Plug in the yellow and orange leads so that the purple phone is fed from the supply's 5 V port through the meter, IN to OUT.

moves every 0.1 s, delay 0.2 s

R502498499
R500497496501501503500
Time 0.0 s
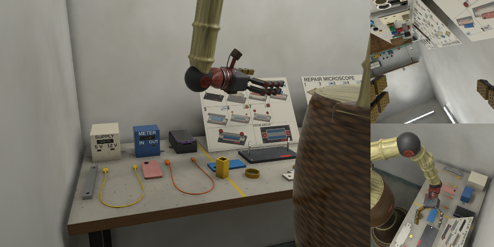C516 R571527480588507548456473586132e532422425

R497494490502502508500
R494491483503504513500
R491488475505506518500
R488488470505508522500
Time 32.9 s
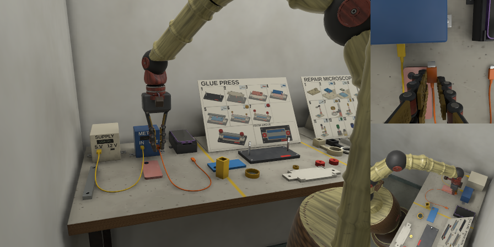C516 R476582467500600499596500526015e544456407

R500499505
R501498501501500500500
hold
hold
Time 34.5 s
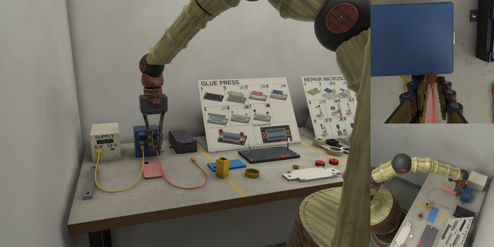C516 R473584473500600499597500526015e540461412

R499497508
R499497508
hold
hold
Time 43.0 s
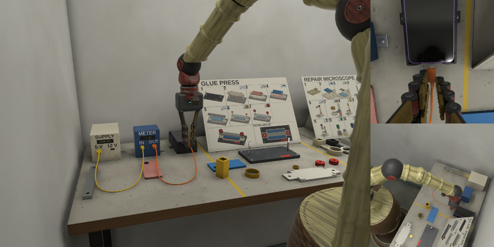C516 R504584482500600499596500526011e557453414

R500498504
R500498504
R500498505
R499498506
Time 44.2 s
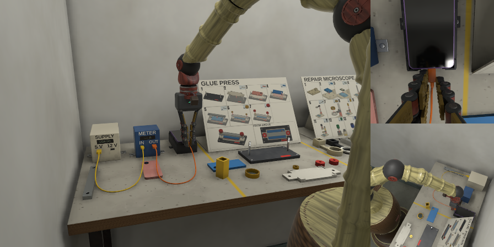C516 R504584484500600499596500527011e556455416

hold
hold
R501498498500500500512
hold
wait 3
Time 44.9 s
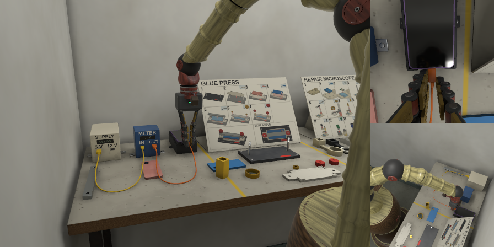C516 R504584484500600499596500526011e556454415

hold
hold
hold
R502492498
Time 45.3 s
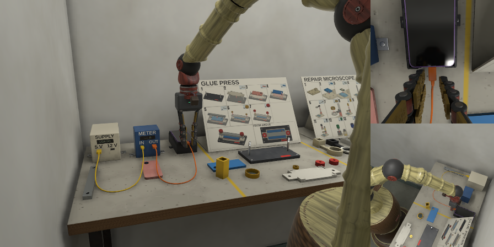C516 R504584483500600499596500526023e556454415

R503482494
R504471488503500503540
R506463480508500506540
R507460475514500511540
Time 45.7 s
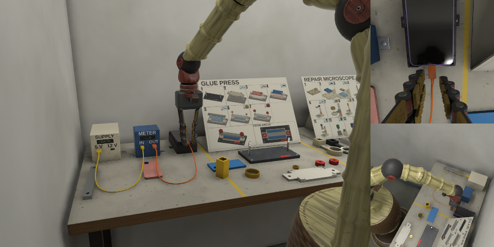C516 R504581482500600499596500526024e557452414

R507463471518501515540
R508469469519501516540
R508473469517500515534
R507479470512500512500
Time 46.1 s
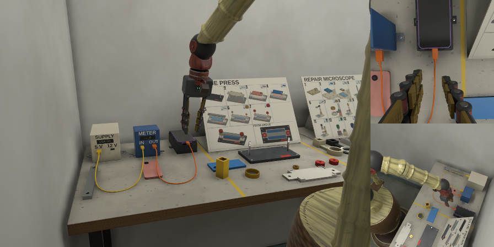C516 R506566473485597518596510527036e571438393

R507484472506500508500
R506490479502500504500
R503494490
R501498497500499500500
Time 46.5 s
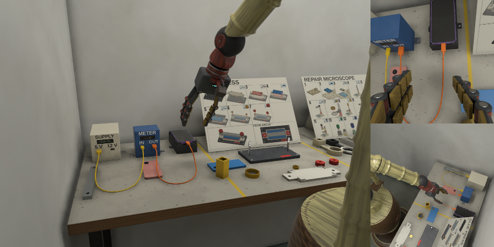C516 R510557460468588536593522529070e586431374

hold
hold
hold
hold
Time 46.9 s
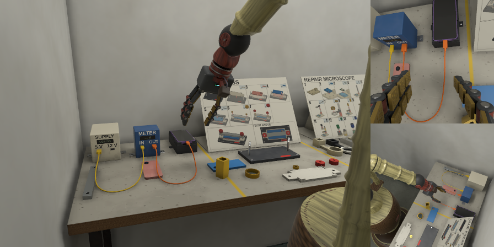C516 R510556457467587537593523530070e588431371

hold
hold
hold
hold
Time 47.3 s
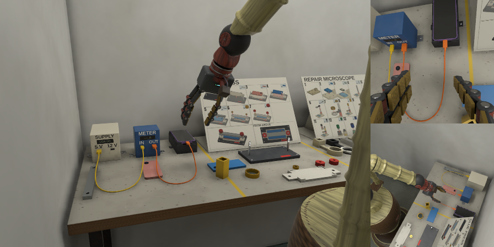C516 R510556457467587537593523530070e588431371

hold
hold
hold
hold
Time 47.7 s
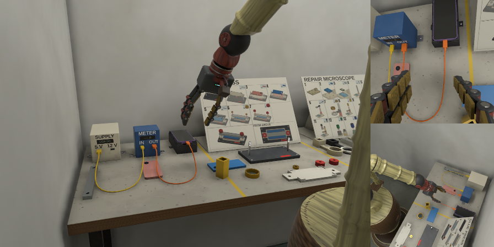C516 R510556457467587537593523530070e588431371

hold
hold
hold
hold
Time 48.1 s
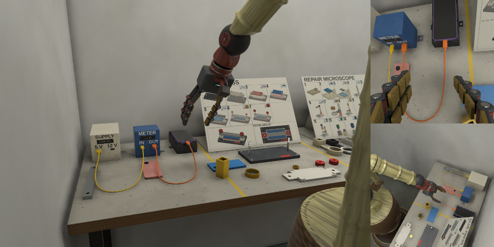C516 R510556457467587537593523530070e588431371

done
